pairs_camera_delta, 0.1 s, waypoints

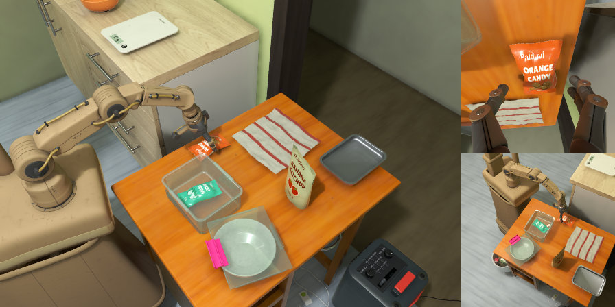R -85 -49 1287, 22 49 84, -59 -63 52, 89, tips 0 -52 122, 10 52 123, -10 51 123. Camera 1773, -1 -65 -76

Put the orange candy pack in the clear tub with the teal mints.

position x=+1 y=+3 z=+9 rotation rx=+0.0 ry=-1.0 rz=-1.3 grip=+1 thumb thumb_x=+0 thumb_y=+0 thumb_z=+0 index index_x=+0 index_y=+0 index_z=+0 middle middle_x=+0 middle_y=+0 middle_z=+0
